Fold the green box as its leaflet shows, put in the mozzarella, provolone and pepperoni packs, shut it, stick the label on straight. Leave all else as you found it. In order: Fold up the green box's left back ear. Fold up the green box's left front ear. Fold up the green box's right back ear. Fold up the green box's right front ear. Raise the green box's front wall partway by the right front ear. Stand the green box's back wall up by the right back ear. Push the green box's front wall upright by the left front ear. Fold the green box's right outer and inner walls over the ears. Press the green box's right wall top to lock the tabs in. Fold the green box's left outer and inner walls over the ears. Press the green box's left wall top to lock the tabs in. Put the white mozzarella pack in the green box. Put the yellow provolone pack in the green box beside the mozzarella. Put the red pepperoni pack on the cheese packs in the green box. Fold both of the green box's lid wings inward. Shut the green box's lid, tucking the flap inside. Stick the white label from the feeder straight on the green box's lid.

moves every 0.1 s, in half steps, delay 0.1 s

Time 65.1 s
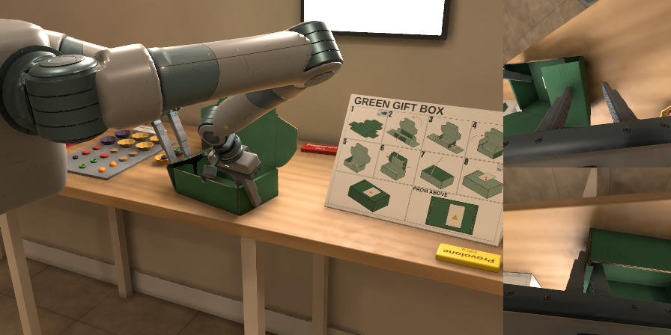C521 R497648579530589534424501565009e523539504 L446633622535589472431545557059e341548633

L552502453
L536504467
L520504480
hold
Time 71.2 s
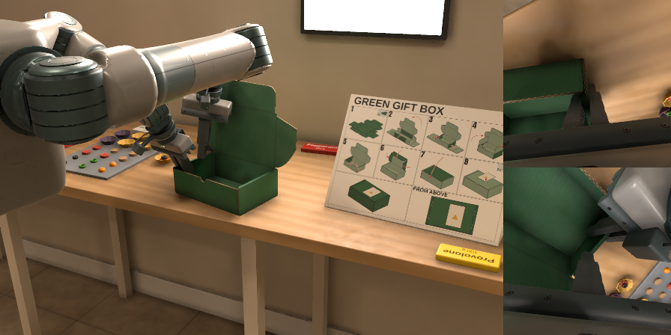C521 R460632624484598514403482517000e494543536 L454648617530589535424500565010e370545629

R501554498
hold
hold
hold
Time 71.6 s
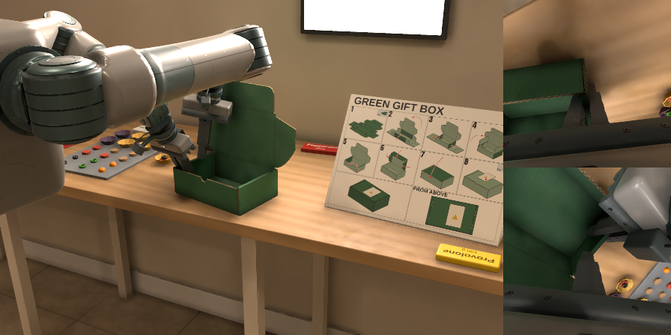C521 R460632624483598515403481517000e494544536 L454648617530589535424500565009e370545629

hold
R506532496
R508508495
R514484492
R516464491 L501494498500500500521
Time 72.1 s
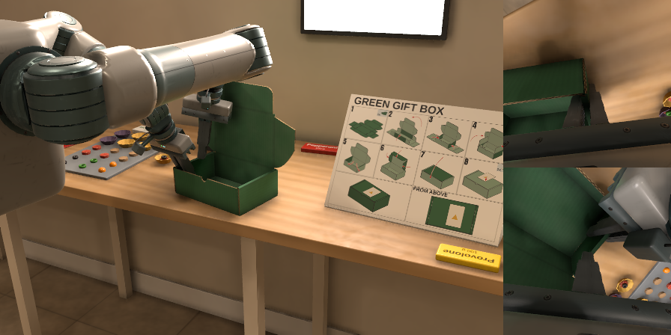C521 R460632624483598514403481517000e494544535 L454648617530589535424500565009e370545629

R514460490
hold
hold
R503490493499504502500 L498494495499500502500
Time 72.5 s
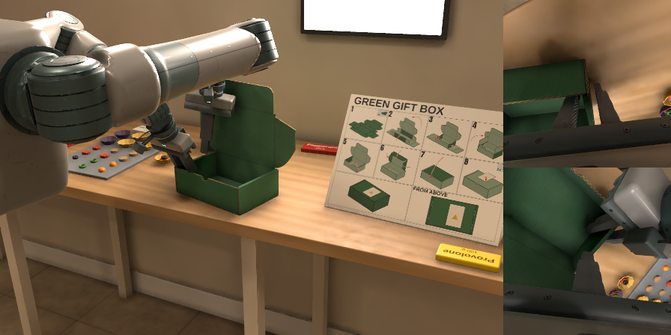C521 R463628623484598513403482517000e496540534 L454648617530589535424500565030e370544629

R520486471499518508500 L495470492496500505500
R541476443499536515500 L492438486493500506500
R557466419499552519500e594472416 L488410481493500508500
R563462406498558523500e597468402 L485398477490500509500e485420499
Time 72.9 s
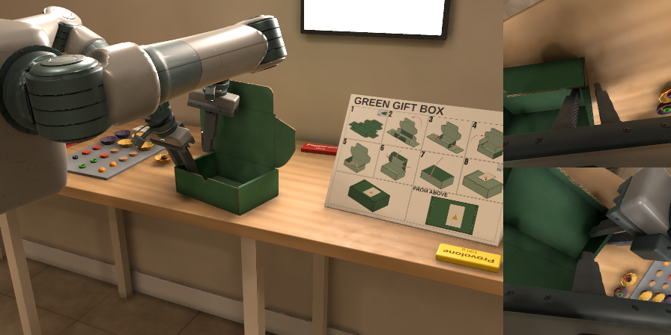C521 R466625618482597515407478528000e500538530 L453642616528590533424500565030e370541629

R562460406497560525500e593470396 L483394477489500511500e484418496
R563462406497556525500e585476393 L478400485489500511500e478420496
R577472411497540518500e576484396 L454422515
R593484413e566494401 L428448548
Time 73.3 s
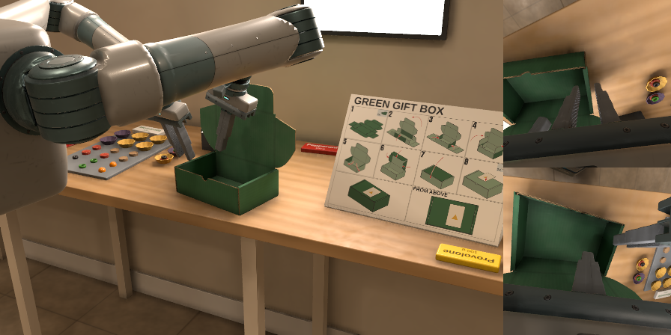C521 R476619604475595521424468556000e516532513 L450626613523593528424500565030e367528629

R603492415499510504500e559504402 L405468575497500501500
R607494416e552508408 L396476587
R609496417 L392478592
R609496417 L392478592
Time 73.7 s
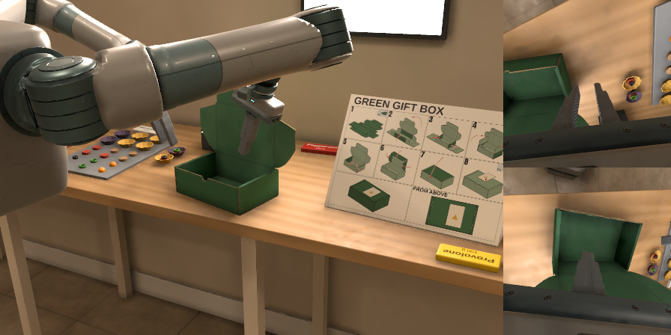C521 R493618591474594523429466561000e527531497 L436620625523594526424500565030e349523631

R611498416 L393480590
R613496417 L399480586e385502488
R613496417 L427486562e423502490
R611496416 L459490536
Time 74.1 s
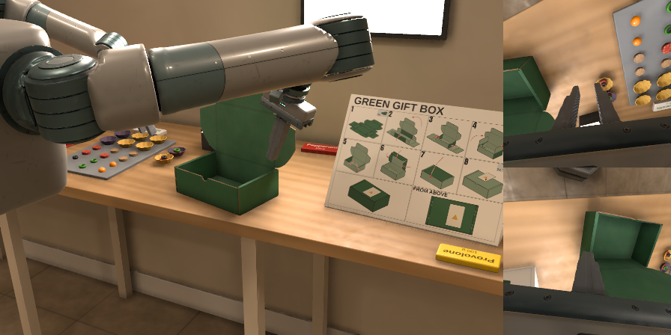C521 R511617578474594523429466561000e534533481 L419617639523594526424500565030e327523630

R611496416e519510428
R605498420e515510433
R576498441e509504460
R541498466
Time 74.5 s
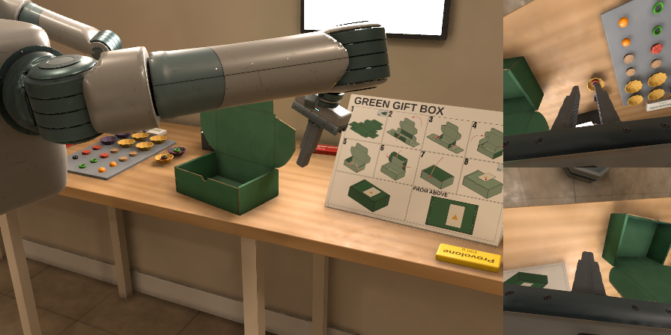C521 R528617565474594522429466561000e537534468 L416617642523594526424500565030e321523629

hold
hold
hold
R499498497
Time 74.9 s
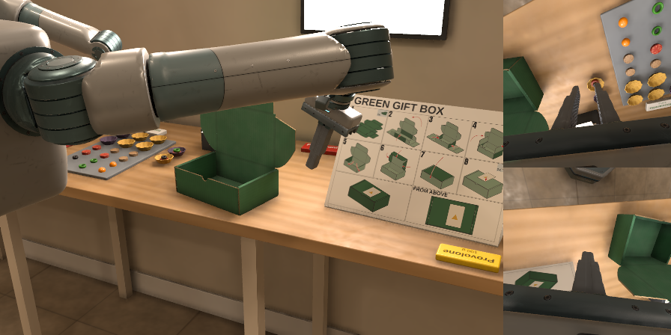C521 R532617562474594522429466561000e538534465 L416617642522594526424500565030e321523629

hold
hold
R498496495
hold
hold
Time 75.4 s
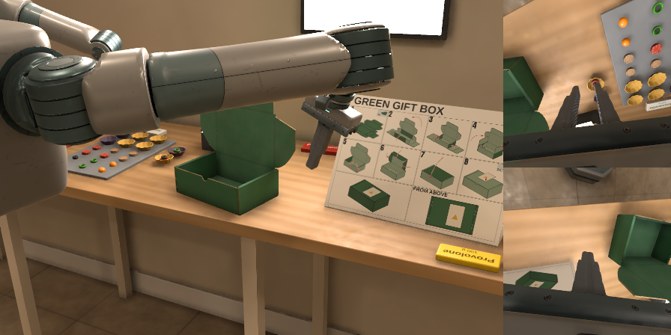C521 R532617562474594522429466561000e538534464 L416617642522594526424500565030e321523629

hold
hold
B503501498
B510503493
B521507486
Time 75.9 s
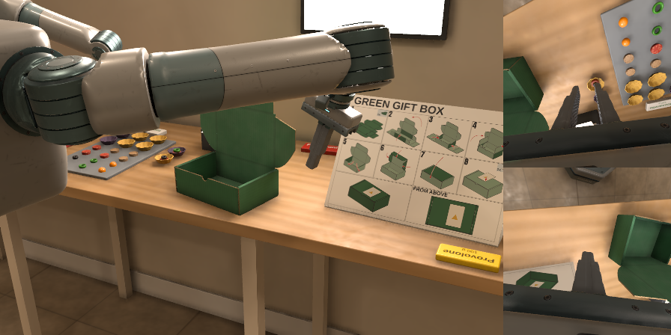C521 R532617562474594522429466561000e538534464 L417616642522594526424500565030e322523630

B532510479
B541513474
B546514471
L498500499 B548515469
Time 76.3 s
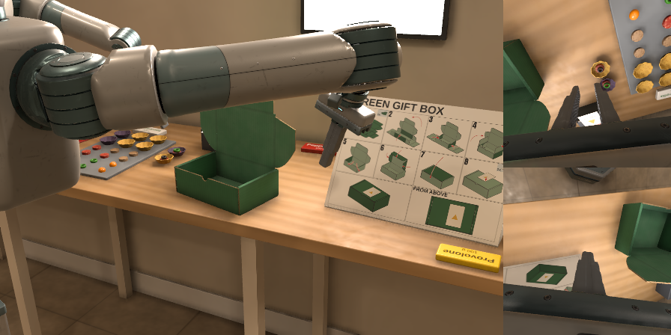C521 R542617565476594524432466565000e542534467 L431616651524594525428500570030e336523644

B546514469
B542513472
B535511476
B526508482
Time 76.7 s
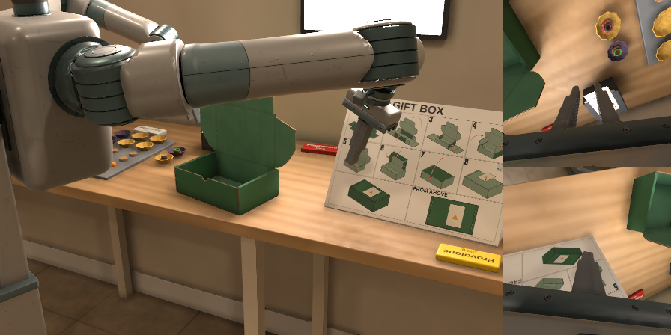C521 R558617569478594526439466571000e550534470 L456617665526594522435500576030e360523666

B515505489
hold
hold
hold
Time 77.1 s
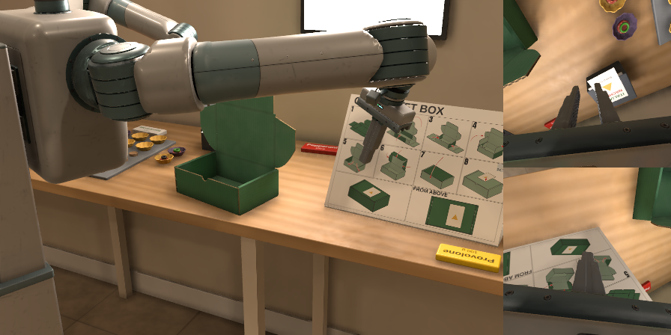C521 R565617569478594526441466573000e552534471 L466617669527594521437500578030e370523674

hold
hold
hold
hold
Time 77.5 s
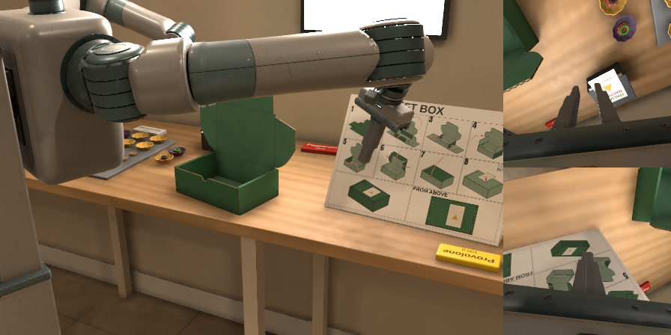C521 R564617569479594527441466573000e552534471 L465617669527594522437500578030e370523673

hold
hold
hold
hold
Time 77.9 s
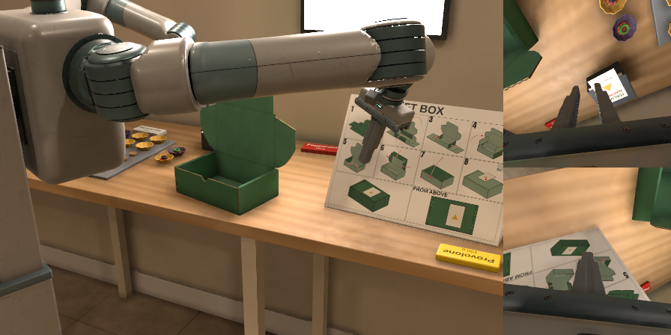C521 R564617569479594527441466573000e552534471 L465617669527594522437500578030e370523674

hold
hold
R523502462494520498512 L466500534500518504506e456522503
R550504425488540498525 L432504571500536511513e416536502
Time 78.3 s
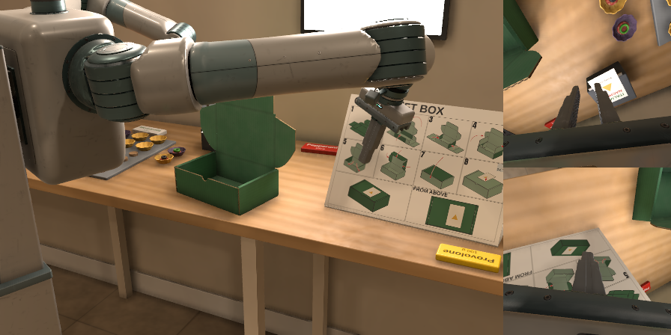C521 R564617569479594527441466573000e552534472 L466617669527594522437500578030e370523674

R572506395482556495500 L403506602499550515500e387540498
R578506384480562497512 L391508613499556515507e396532492
R582508381480564497500 L389508616499558515500e410524489
R584512380480564497513 L391508617501560515506e427522489
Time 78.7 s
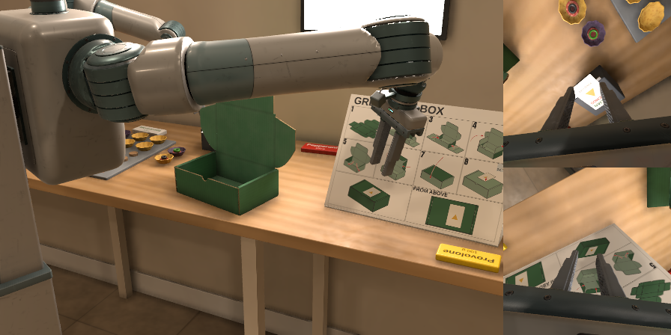C521 R574618556487596524461473588037e551532463 L453618682525596515456497590050e355529673

R584512380478564496500 L391508617500560517500e448520491
R584512380478564496512 L391508617500560517507e464516493
R582510379478564496500 L389508616501560515500e478514496
R582508379479564494512 L389508618501562515507
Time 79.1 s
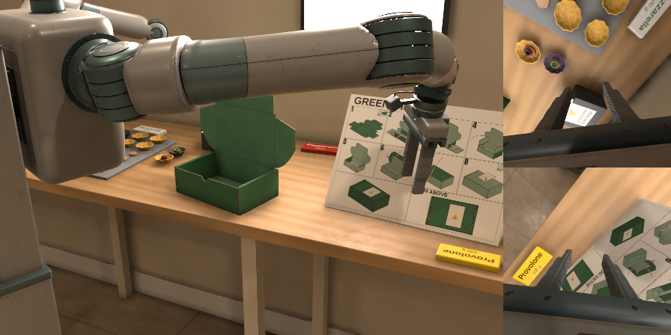C521 R587620537495599516495484599062e550530454 L436619701520598507488496599063e344532671

R582508379479562494500 L389508618501562515500
R581514383481562495506 L389508618502562518506
R570538400482552495500 L391508617502560518500e535508509
R553560422486542497500e506540511 L395512614502558518504e547510511
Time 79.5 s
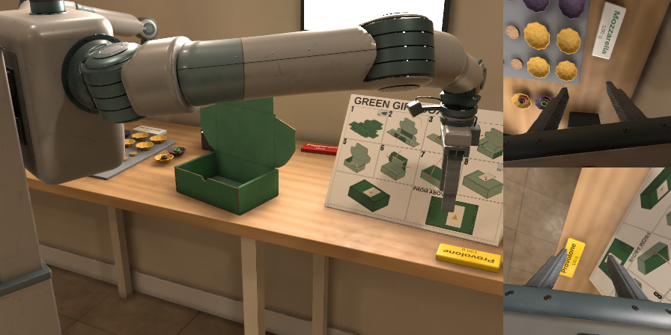C521 R601622518501600505529495596080e549530450 L418621720513599500522497597076e342535671

R531554452e506540513 L407534599501552515500e556520515
R516532474 L425556579502542511500e558534516
R504512489498504499500 L451552550502528507500e545532511
Le531518508
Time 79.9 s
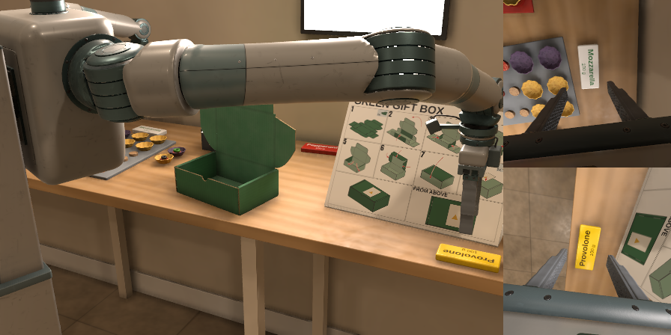C521 R608630508503600499546500589080e550535450 L403626737505600497549500587080e349537673

hold
hold
L499500497
L499498497502500501500
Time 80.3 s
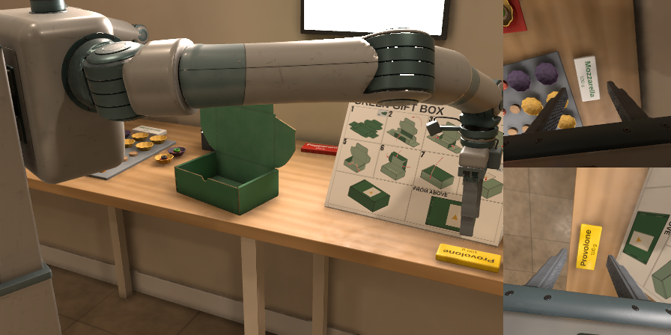C521 R608630508503600498546500589080e550535450 L400630741504600497555500584080e352539674

hold
L499498497
hold
R501514498501500498497 L501514498500500500497
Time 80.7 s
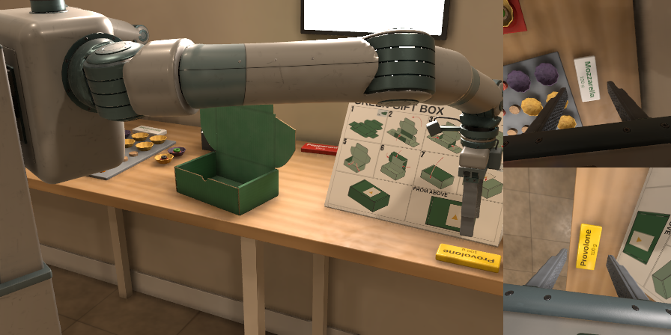C521 R608630508503600498546500589080e550535450 L400630741503600498555500584080e351539674

R503544497 L501544498500498500497
R505570498 L503570497500498500497
R507582498500500500497 L503582497
R505580498 L503580497502498501497
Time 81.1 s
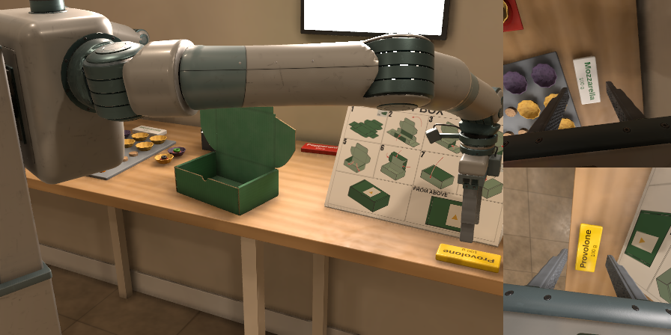C521 R608636508503600498546500589077e550538452 L400636740503600498554500584075e353542674

R504574495500500500497 L501572496
R500558496 L500556496502500501497
R500534496501500498497 L499534497500500500500
R499514497 L499514497500500500496
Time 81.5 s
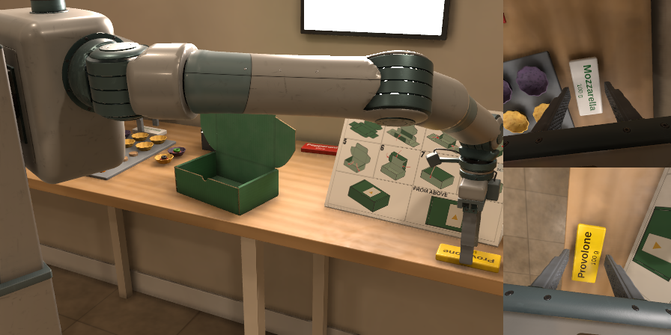C521 R609648508503600498546500589071e551545455 L401648740503600498554500584069e356548674

R499504497501500498497
R499500497500500500500 L499498497500500500497
R499498497500500500497
L499498497500500500497
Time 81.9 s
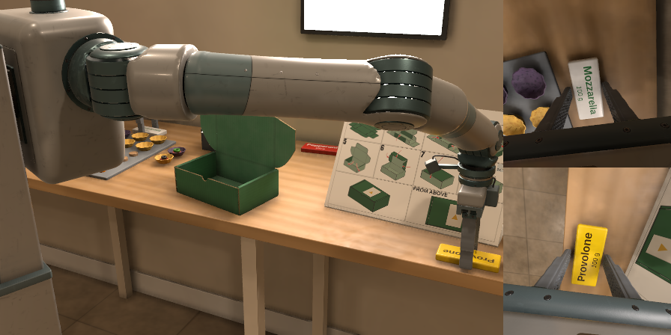C521 R609650508504600498546500589065e551546455 L401650740503600498554500584062e357550674

R498498499500500500497
L499496497500500500497
R498498499500500500497
L499496497501500498497
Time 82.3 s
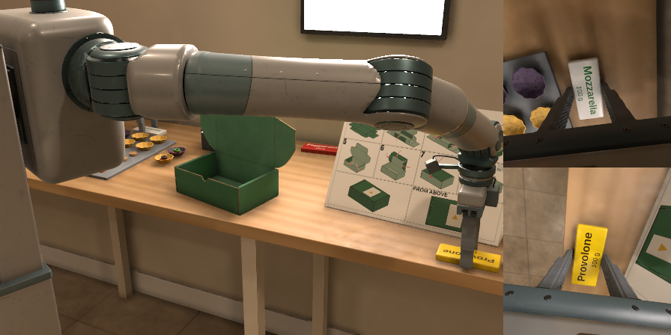C521 R610650508503600498546500589059e551546455 L401650740502600498554500584056e357550674

R499498497500500500497
L499498497500500500497
R499498497500500500497
L499498497500500500497
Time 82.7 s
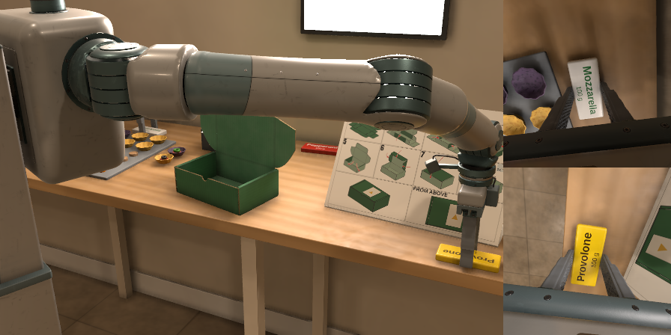C521 R610650508503600498546500589054e551546455 L401650740503600498554500584054e357550674

L499498497502500501497
R498498499500500500497 L499498497502500501497
R498498499500500500497
R498498499500500500497
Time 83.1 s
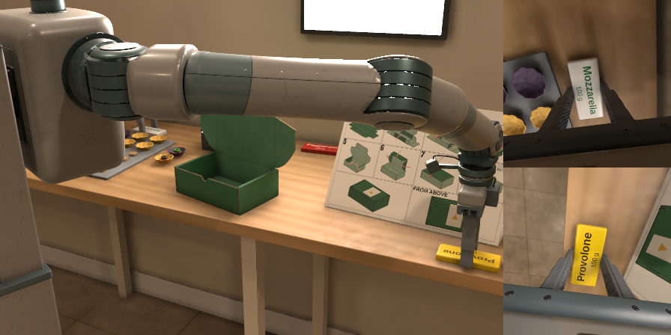C521 R610650508503600498546500589054e551546455 L401650740503600498554500584054e357550674

R499498497500500500497 L498498499500500500497
R499498497500500500497 L498498499500500500497
R499498497500500500497 L499498497500500500497
R496492499500500500497 L500490496
R493454502500500500497 L504450491500500500497e492466499
R483412504500500500497 L507404481500500500497
R463386514502500501497e494438472 L520376454500500500497
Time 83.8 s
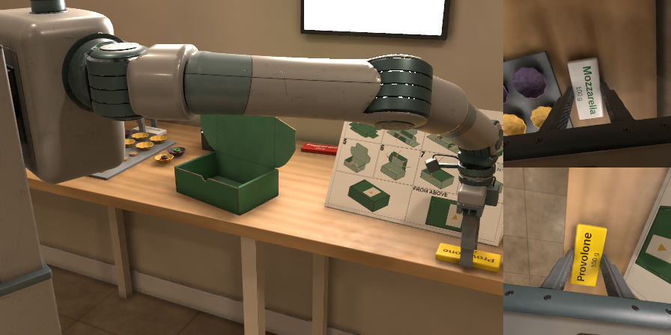C521 R609649508503600498546500589054e551545455 L401649740502600498554500584054e357548674

R438384521500498500497e489430468 L531378424500498500497
R412404535501486498497 L542410394500486500497
R393428545501474498497 L550444374500470500497
R380452551501462498497 L555472361498460499497
